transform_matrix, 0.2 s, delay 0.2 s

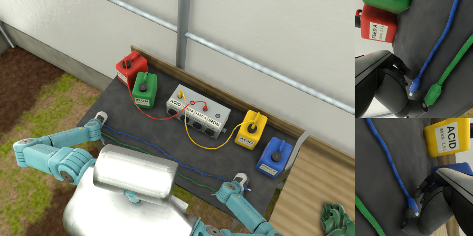R 420 -298 823, 8 -50 -86, 99 16 0, 14, tips 17 27 106, 17 68 108, 6 44 74. L 345 493 823, -4 50 -86, -100 -8 0, 15, tips 17 -26 107, 17 -68 108, 6 -43 74. Base. Camera -94 -188 2305, 40 21 -89, 50 -86 3
right matrix: -0.135 0.988 0.077 0.420 0.854 0.155 -0.497 -0.298 -0.503 -0.001 -0.864 0.823; gripper: 0.014; thumb: 0.017 0.027 0.106; index: 0.017 0.068 0.108; middle: 0.006 0.044 0.074
left matrix: 0.067 -0.997 -0.041 0.345 -0.861 -0.078 0.503 0.493 -0.505 0.001 -0.863 0.823; gripper: 0.015; thumb: 0.017 -0.026 0.107; index: 0.017 -0.068 0.108; middle: 0.006 -0.043 0.074
base: 0.000 0.000 0.000

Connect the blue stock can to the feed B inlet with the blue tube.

right matrix: -0.134 0.988 0.078 0.420 0.856 0.155 -0.493 -0.298 -0.499 0.001 -0.866 0.818; thumb: 0.017 0.026 0.106; middle: 0.006 0.044 0.073
left matrix: 0.067 -0.997 -0.040 0.345 -0.861 -0.077 0.503 0.493 -0.504 0.001 -0.864 0.818; gripper: 0.014; thumb: 0.017 -0.026 0.106; index: 0.017 -0.068 0.107; middle: 0.006 -0.044 0.074
